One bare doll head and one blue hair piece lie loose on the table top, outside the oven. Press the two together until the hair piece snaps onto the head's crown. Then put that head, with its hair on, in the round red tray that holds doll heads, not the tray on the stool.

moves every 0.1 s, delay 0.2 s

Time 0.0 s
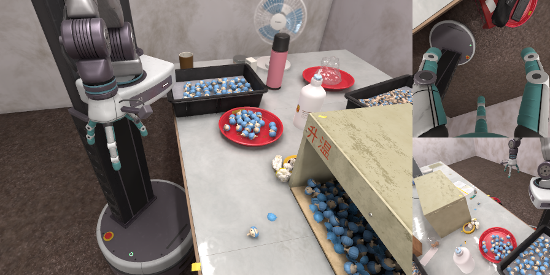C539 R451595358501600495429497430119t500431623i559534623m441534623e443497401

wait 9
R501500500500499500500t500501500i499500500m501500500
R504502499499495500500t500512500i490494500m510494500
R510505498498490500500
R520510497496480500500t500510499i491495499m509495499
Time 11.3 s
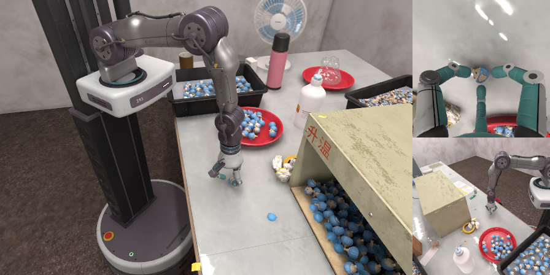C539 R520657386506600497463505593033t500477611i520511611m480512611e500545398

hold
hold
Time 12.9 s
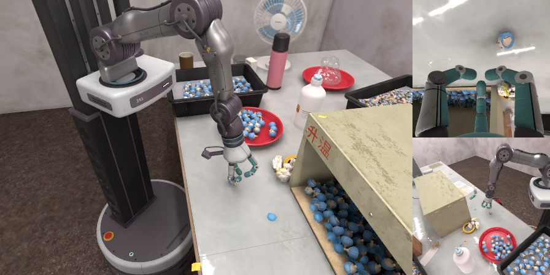C539 R528646377525595484568494573012t500486611i511506610m490506611e496537397

R507499489509534489500
R507500490509534489500
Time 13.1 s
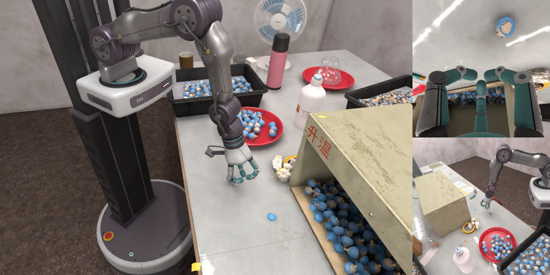C539 R530646375529594482583485554010t500487611i510506610m490506611e496538396

R507500490510534490500
R507501489511534490500
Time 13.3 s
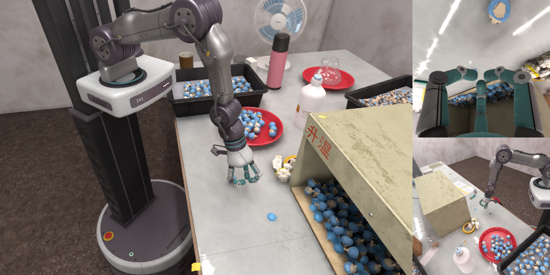C539 R532646373531593480592476532011t500487611i511506611m489506611e496539396

R508501489511534490500
R508502489511534491500
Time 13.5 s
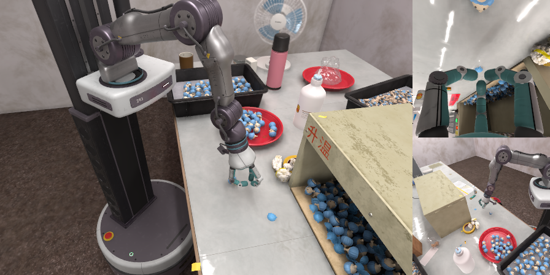C539 R533646371533592479595468507012t500487611i511506611m489506611e496540395

R508502489512534492500
R507502489512534492500
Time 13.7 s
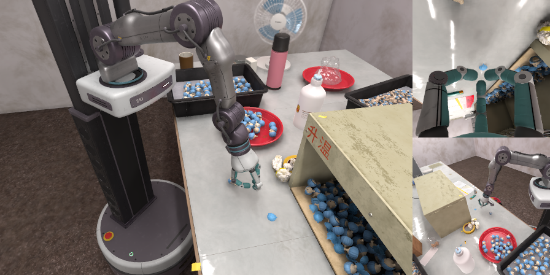C539 R535646368534592478591462482012t500487611i511506611m489506611e496542394

R507502489512534492500
R507503489513534493500
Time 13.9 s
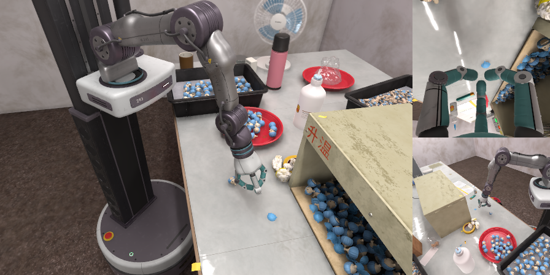C539 R537647366533592478582460458012t500487611i511506611m489506611e497543394

R508503489513534494500
R508503489513534494500
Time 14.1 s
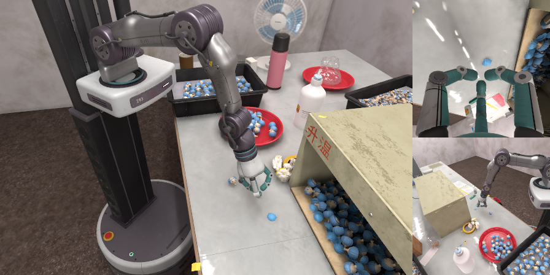C539 R539648364533592478567461437012t500487611i511506611m489506611e497545393

R508503490512534493500
R508503490512533494500
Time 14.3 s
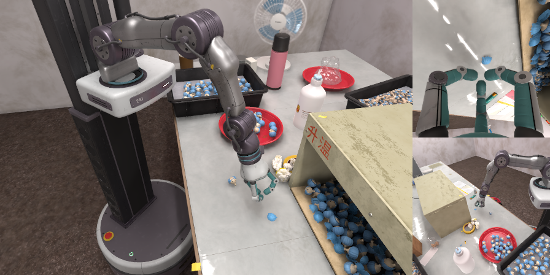C539 R541649362531593479548466419012t500487611i511506611m489506611e497548392

R507503490511531494500
R505502491509527495500
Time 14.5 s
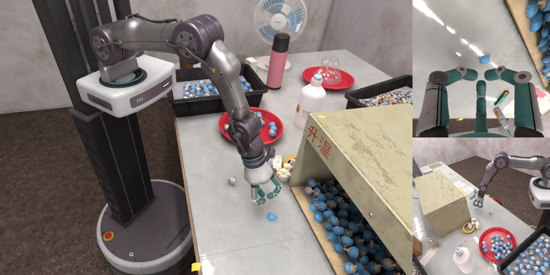C539 R542649360530593479525471408012t500487611i511506611m489506611e497550392

R504501494506519496500
R502501496504512498500
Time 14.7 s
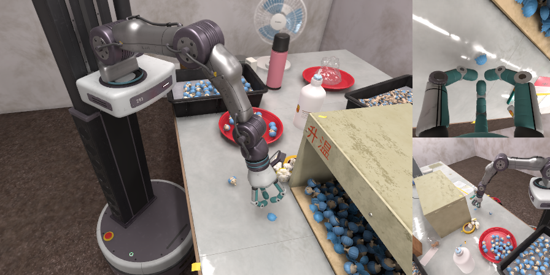C539 R544650358529594480504478403012t500487611i511506611m489506611e497552391

R500500498502506499500
R499499499
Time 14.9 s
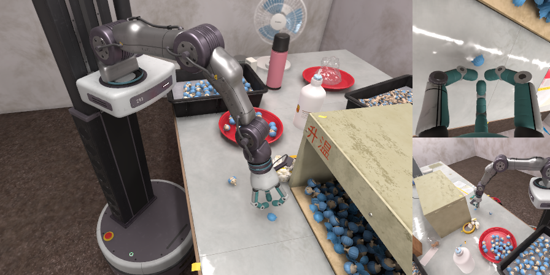C539 R545651357528594480492482402012t500487611i511506611m489506611e497554391

hold
hold
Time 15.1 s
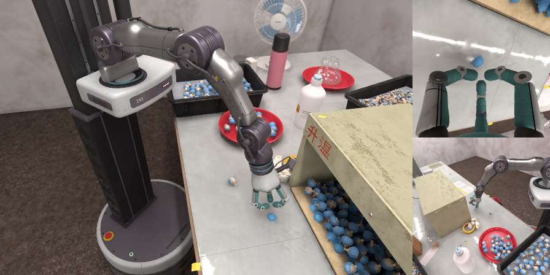C539 R545651356528594480488483402012t500487611i511506611m489506611e497554391

R502502498t500501500i499499499m502499499
R506505495t500503498i496498497m504498497
R513512490t500501500i499499499m501499499
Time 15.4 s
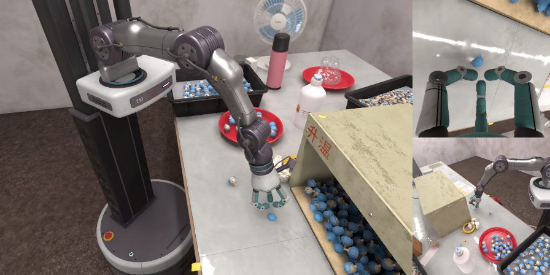C539 R545651356528594480488483402012t500487611i511506611m489506611e497555391

R518516486t500502499i497498498m503498498
R517520488499499499500i498499499
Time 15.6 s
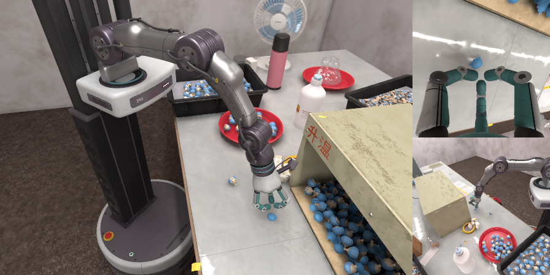C539 R547652355528594480488483402008t500489610i509505610m491505610e498560390

R511520492t500500501i501500501m500500501
R505516496t500501500i499499500m502499500
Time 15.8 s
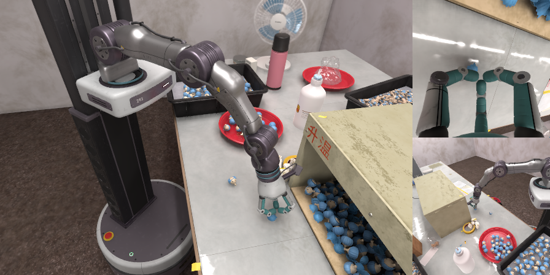C539 R551656352528594480489483402006t500489610i508505609m492505609e498569391

R501510498t500500501i501500501m499500501
R499505499t500502499i498499499m502499499
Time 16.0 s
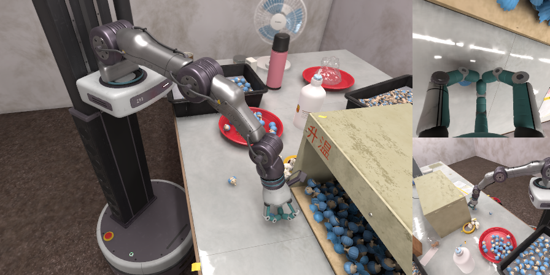C539 R553660351528594480489482402006t500489610i508505609m492504610e497577391

Rt500501500i500500501m500500501
Rt500502499i498499499m502499499
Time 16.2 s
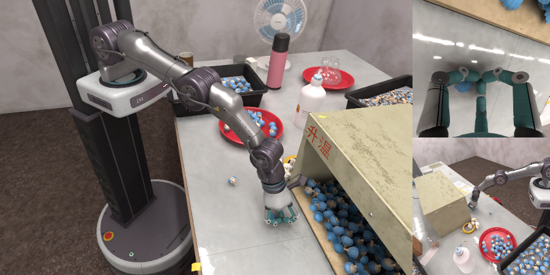C539 R553662351528594480489482402005t500490610i508504609m493504610e497579391

R499499500t500499501i502501502m499501502
Rt500500501i501500501
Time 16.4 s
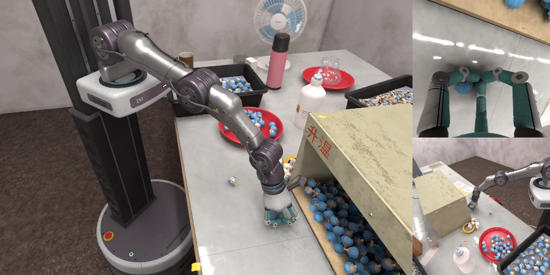C539 R553662351529594480489482402002t500491610i507504609m494504610e497579391

R497499502
R494499503i500500501
R490498506
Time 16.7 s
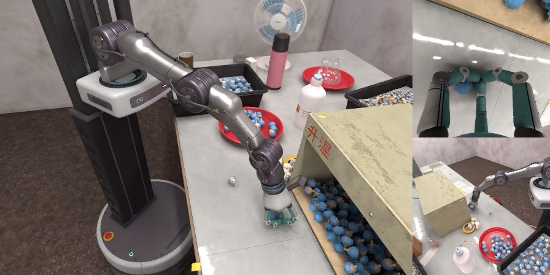C539 R553662351529594480489482402004t500491611i508505610m493504611e497578391

R485499510
R480499513501501500500
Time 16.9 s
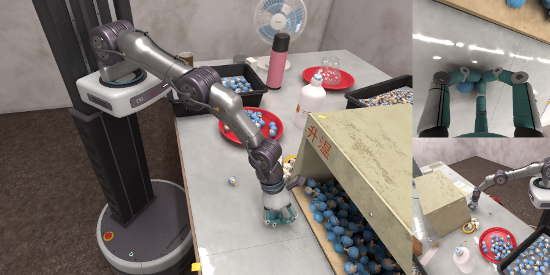C539 R552662352529594480489482402004t500491611i508505611m492504611e497574391

R478499514
R479499514
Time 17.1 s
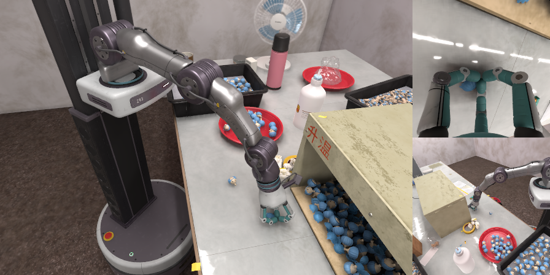C539 R549662354529594480489482402004t500491611i508505611m492504611e498568391

R482499512
R487500509501500501500
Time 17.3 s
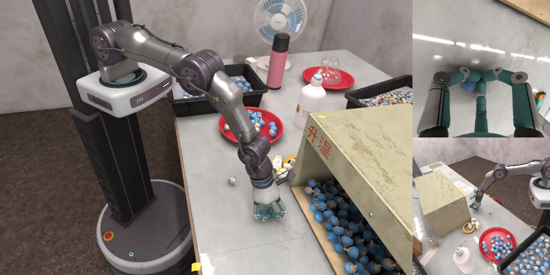C539 R545662357529594480488482402004t500491611i508505611m492504611e498563390

R491499505
R495494502500498501500
